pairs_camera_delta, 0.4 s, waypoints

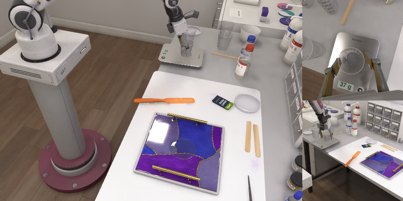R 173 -261 1219, 33 62 71, 21 69 -70, 80. Camera 721, 2 -71 -70

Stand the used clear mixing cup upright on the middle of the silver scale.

position x=-25 y=-56 z=-63 rotation rx=+0.0 ry=-0.1 rz=+0.1
